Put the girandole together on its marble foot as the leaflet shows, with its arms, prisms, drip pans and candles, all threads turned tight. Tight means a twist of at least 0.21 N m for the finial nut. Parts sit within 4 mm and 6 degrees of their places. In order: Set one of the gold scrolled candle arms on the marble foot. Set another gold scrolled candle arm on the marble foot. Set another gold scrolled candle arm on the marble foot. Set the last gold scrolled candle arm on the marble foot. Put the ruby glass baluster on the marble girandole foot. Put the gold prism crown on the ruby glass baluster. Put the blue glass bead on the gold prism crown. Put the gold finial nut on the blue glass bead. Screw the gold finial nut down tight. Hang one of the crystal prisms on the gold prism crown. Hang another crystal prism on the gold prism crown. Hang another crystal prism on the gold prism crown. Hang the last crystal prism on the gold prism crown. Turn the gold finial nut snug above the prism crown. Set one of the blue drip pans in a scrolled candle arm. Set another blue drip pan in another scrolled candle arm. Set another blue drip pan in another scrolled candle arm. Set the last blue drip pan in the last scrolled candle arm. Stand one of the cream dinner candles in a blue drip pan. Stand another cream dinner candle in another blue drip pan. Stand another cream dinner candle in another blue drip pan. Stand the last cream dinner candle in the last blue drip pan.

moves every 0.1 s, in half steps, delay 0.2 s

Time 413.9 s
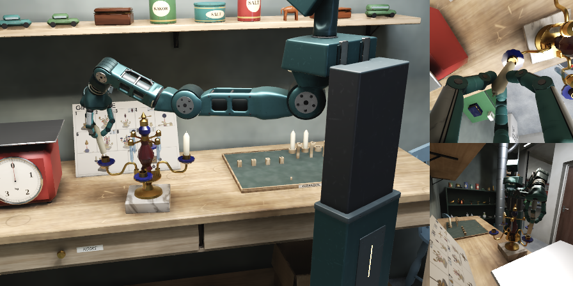C520 R403623619491599511569514429016t500483652i515509652m486508652e481589588

Ri489491494
R502498499i489491494
R501486502500498500500i489491494
R501474502499494498500i489491494
R501470502498486497500i489491494
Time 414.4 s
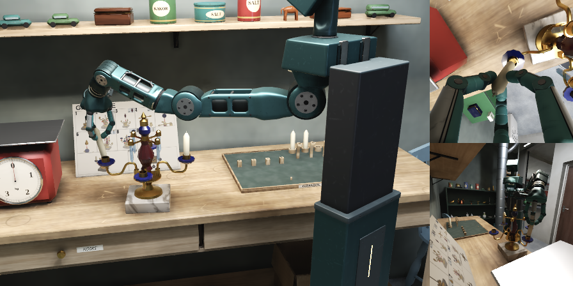C520 R403624620492599511569514429016t500483652i515509652m486508652e481589589

R500476500496476493500i489491494
R498486501496470493500i489491493
R498494501496468493500i489491493
R501512502494474494500i489491493
R501524502495482496500i490491494m510494495
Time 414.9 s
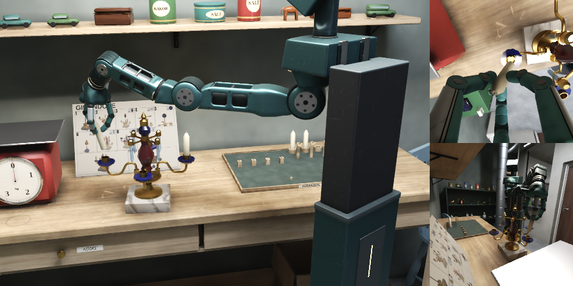C520 R403618620494600508580509441016t500483652i515509652m486508652e481583591

R501528502499490498500i490491494
R500522500i490491494
Ri490491494
R502502499i490491494
Ri490491494
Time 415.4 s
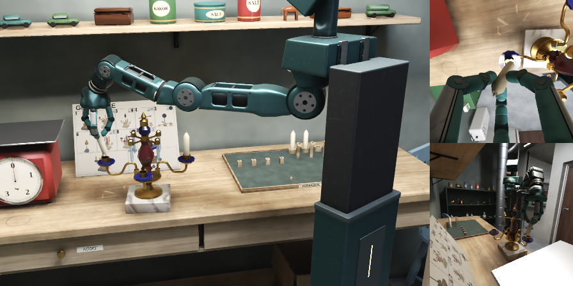C520 R403624620496600504588505453016t500483652i515509652m486508652e482585593

Ri490491493
R500500500i490491493
R500504500i490491493
R500510500i490491494
R500512500499500498500i490491494
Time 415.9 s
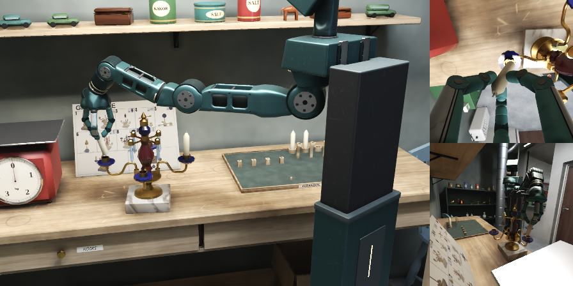C520 R403624620496600504588505453016t500483652i515509652m486508652e482586593

R500510500i490491494
R500506500499500503500i490491494m509494495
R500504500499500506500i490491494
R500502500498500508500i490491494
R504502502501500512500i490491494
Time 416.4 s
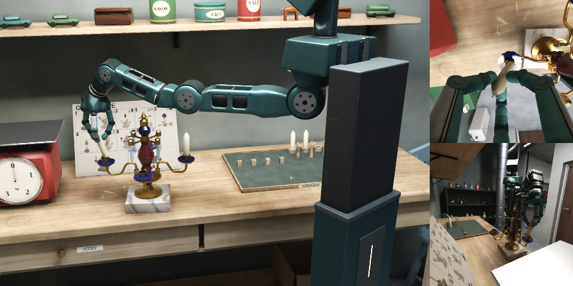C520 R403626620495600504588506453016t500483652i515509652m486508652e482589593

R511506502500500514500i490491494
R513506501499500513500t500508496i489490493m510493494
R513506501498500511500i489490493
R510506501498500508500t500508497i490491494m509494496
R510508501499500506500i490491494
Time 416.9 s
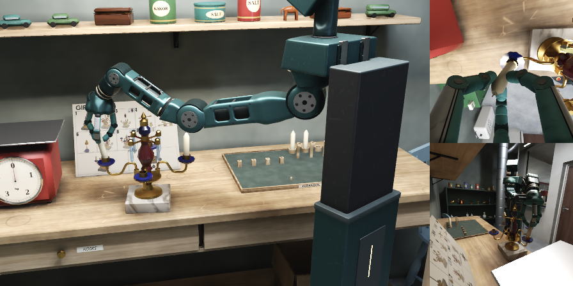C520 R404627620486599503587514453016t500483652i515509652m486508652e485602594

R507510500i490491494m509494495
R506512501i490491494
R504512499i490491494
R503510501501500497500i490491494
R503508501i490491494
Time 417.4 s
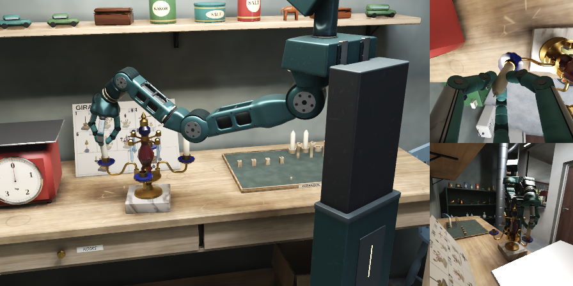C520 R406630620481598503586518453016t500483652i515509652m486508652e487610594

R502506499500500500500i490491494
R504506499499500506500i490491494
R506502501500500507500i490491494
Rt500508496i489490493m510494494
Ri490491493m509494495
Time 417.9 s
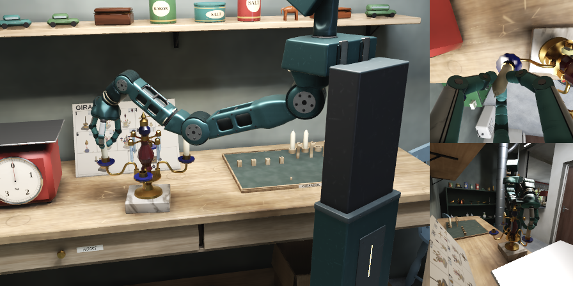C520 R407632620479598503586519453016t500483652i515509652m487508652e488613594

R500502500500500500500t500507497i490491494
Ri490491494
Ri490491494
Rt500505498i494495496m506496497
Rt500501500i499499500m501499500
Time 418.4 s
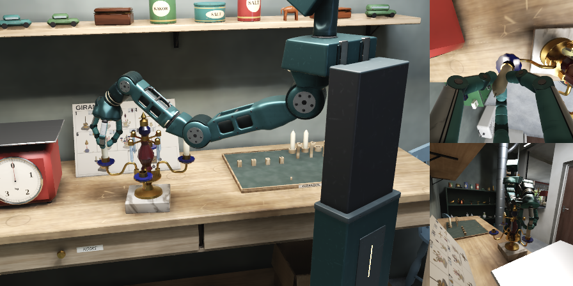C520 R407632620478598503586521453016t500483652i515508652m486508652e489614594

Rt500499500i501500500m499500500
Rt500499500i501501500m499501500
Rt500498500i502501500m498501500
Rt500498500i502501500m498501500
Rt500496500i503502500m497502500
Rt500497500m496502500
Ri502501500
Rt500499500
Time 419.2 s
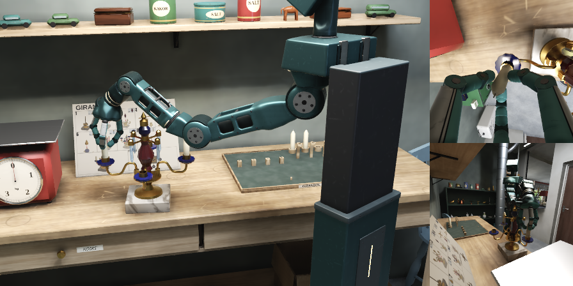C520 R407632620478598503586520453024t500479652i518510652m483510652e489614594

R500490500i501501500m498501500
R503468501t500499500
R506444501t500498500i502501500m498501500
R508426504500502500500
R517424525498508501500
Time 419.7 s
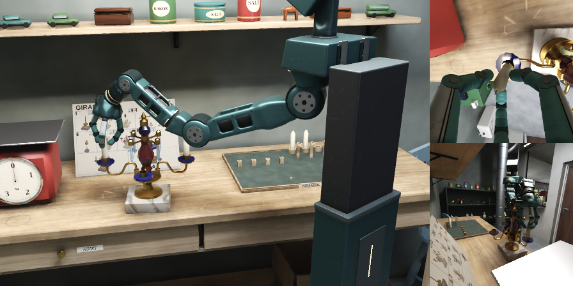C520 R407629620478598503586520453030t500477652i520512652m480512652e488612594

R533440567498520501500
R547462606497530499500
R554486623497534499500
R559506624497536499500
R564518621497536499500
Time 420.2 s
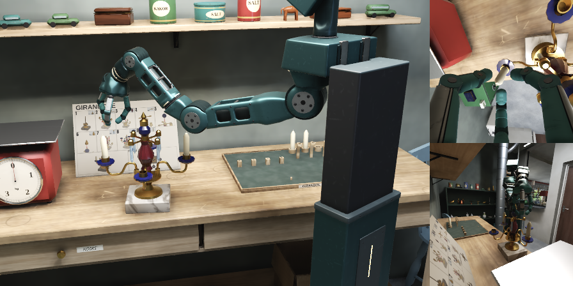C520 R415613636478598505577520439033t500475652i522512652m478512652e489603605

R567522617499536498500
R572526613500536500500
R577526610500536500500
R583526608500534500500
R587528603499534498500
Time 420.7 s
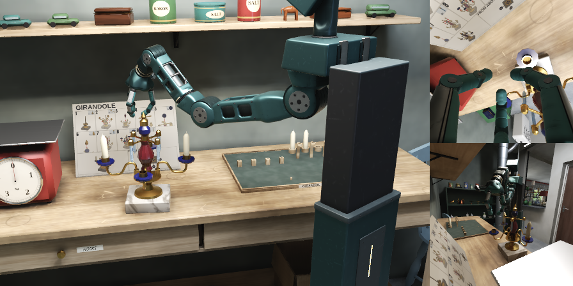C520 R433618667481598510553519417033t500475652i522513652m478512652e498606619

R592528597500534500500
R594526593500534500500
R599526590500534500500
R604524587503536501500
R606522583503536501500
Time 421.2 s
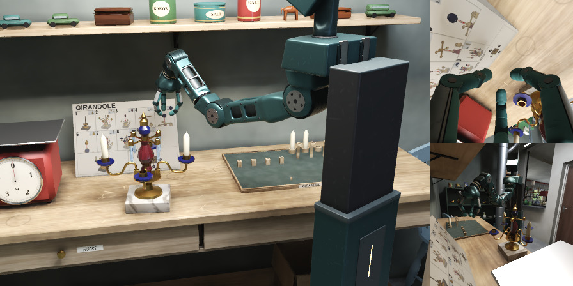C520 R455625691484598514528518406033t500475652i522513652m478512652e507609629

R610520578503534501500
R614516573503534501500
R618516568503534501500
R620516564503534501500
R622516560506534501500
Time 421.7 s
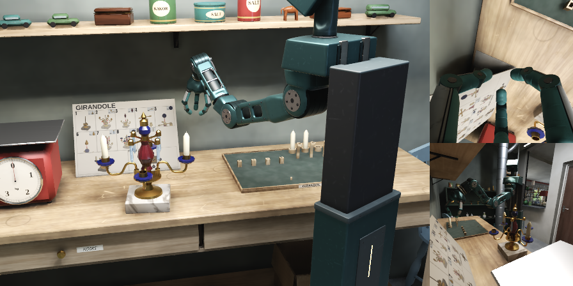C520 R484630713489597520496519402033t500475652i522513652m478512652e521613638

R625512553506534501500
R628512546504532499500
R631512540504532499500
R630514535504534499500
R632514531504534499500
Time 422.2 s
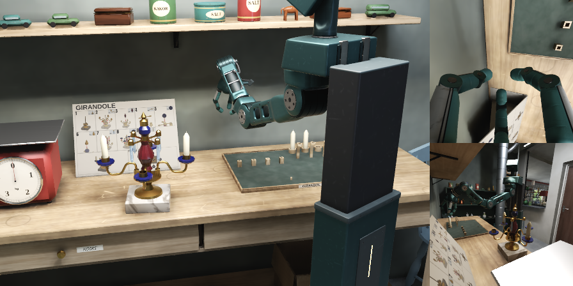C520 R521634729495596526464523410033t500475652i522513652m478512652e539617645

R633514526506532498500
R633514519506532498500
R634516513506532498500
R635518508506532498500
R635522503506532498500
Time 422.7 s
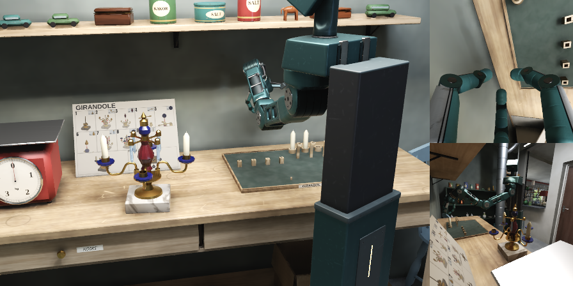C520 R552638736503595530441526424033t500475652i522513652m478512652e551619648

R631530498506532498500
R625538495505528497500
R606546496505524497500
R578552498503518498500
R543552500502510499500
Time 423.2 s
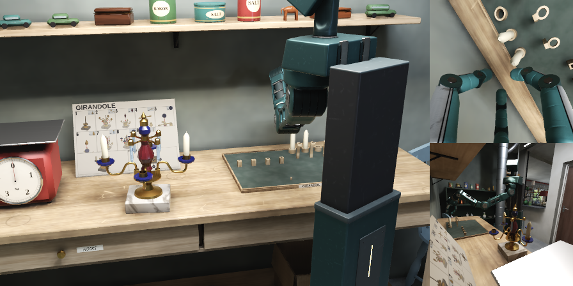C520 R588645736513594533422530445033t500475652i522513652m478512652e566623647

R516540502
R501520502
hold
R500498500
hold
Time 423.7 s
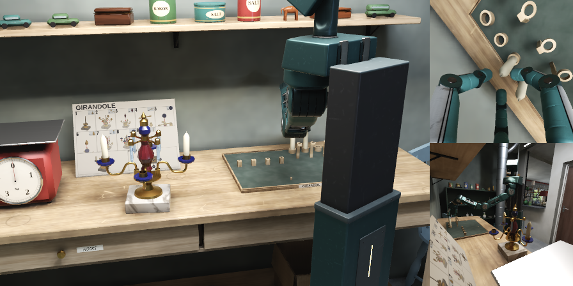C520 R599656736517593533418532452033t500475652i522513652m478512652e571626645

R501506502
R501524504502500499500
R502538506
R502546506
R502542506
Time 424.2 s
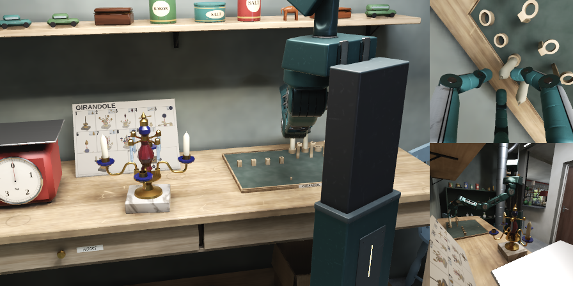C520 R599659737517593534418533452033t500475652i522513652m478512652e570626645

R502536503
R501526502
hold
hold
Rt500501500i499499500m501499500
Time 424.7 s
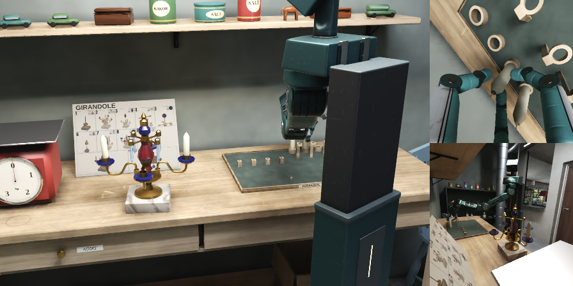C520 R600668738517593534418533452033t500475652i522513652m478512652e571627645

R500500500t500504500i496498500m504498500
Rt500504500
Rt500504500i496498500m504498500
Rt500504500i496498500m504498500
Rt500504500i496498500m504498500
Rt500504500i496498500m504498500
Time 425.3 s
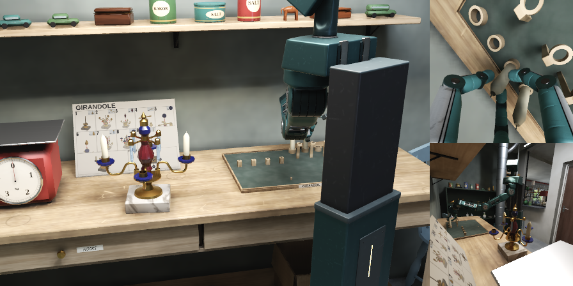C520 R600668738517593534418533452024t500480652i518510652m482510652e571627644

Rt500501500i499500500m501500500
Rt500504498i494496497m506497497
Rt500509495i488493493m512493493
Rt500513493i483490490m516491490
Rt500512494i484491491
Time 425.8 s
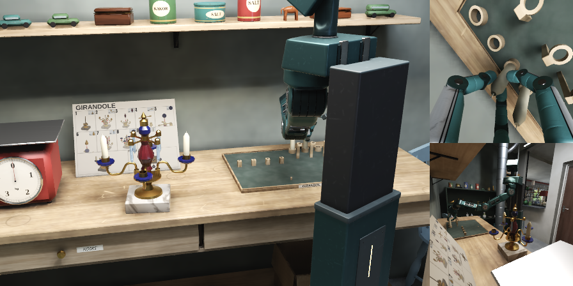C520 R600668738517593534418533452018t500483652i515509652m485509652e571627644

Rt500511495
hold
hold
R499480503
R498456501
R492430506502498496500
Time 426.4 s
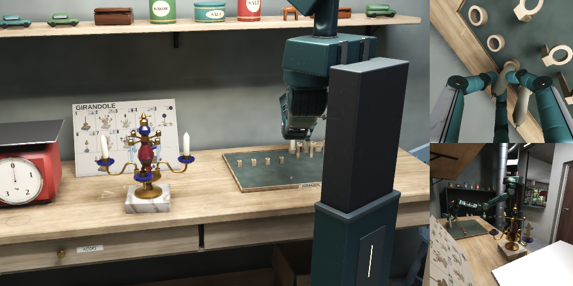C520 R600668738517593533418532452016t500484651i514508652m486508652e571627645

R482414510506496494500
R460398515510492493500
R435392518512486492500
R409400515512484492500
R393416509512482492500
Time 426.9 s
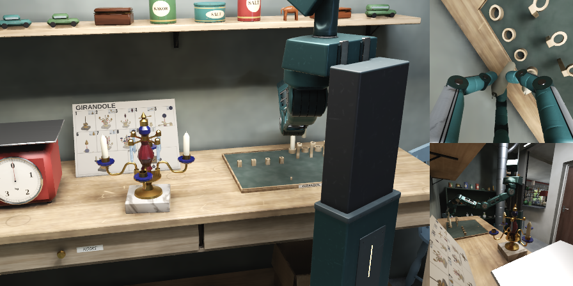C520 R596649740519591538421537451016t500484651i514508652m486508651e568624647

R381432503510480493500
R374442496507478496500
R371452488505478497500
R368458480505480497500
R368464473503480498500
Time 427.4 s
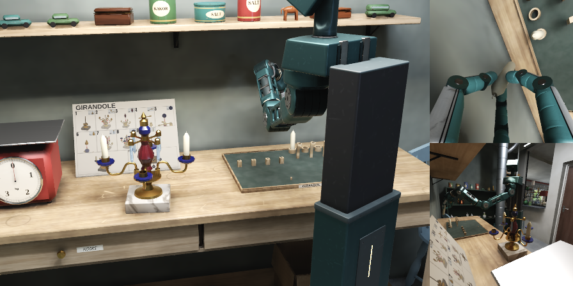C520 R568628742517585549433547442016t500484651i514508652m486508651e554621648

R368466469504478499500
R372468464504478499500
R374468457504478499500
R377466450503478501500
R378466445504478502500
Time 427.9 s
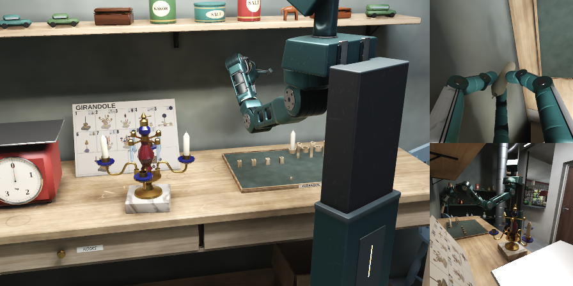C520 R532618736509583555447551433016t500484651i514508652m486508651e537620643

R380462441505480504500
R384458436507478503500
R389456432507478503500
R393456427505478504500
R399454421506478506500
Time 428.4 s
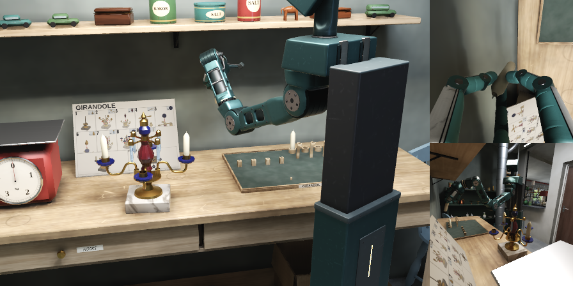C520 R500608721497580560460554426016t500484651i514508652m486508651e521619636

R401454415506478506500
R405456410506478506500
R410456406506478506500
R414460401506478506500
R417464394504476507500
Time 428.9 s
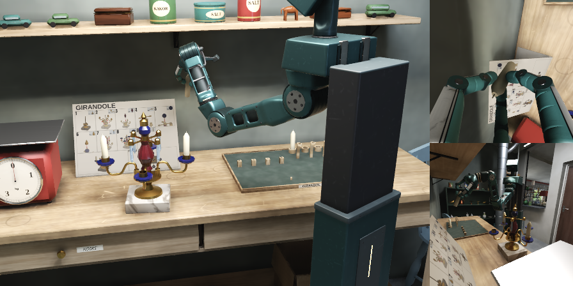C520 R472596700481576562473557423016t500484651i514508652m486508651e507616625

R422474388503476505500
R427482385502476503500
R432492382501476502500
R439498377500476500500
R447506374501476497500
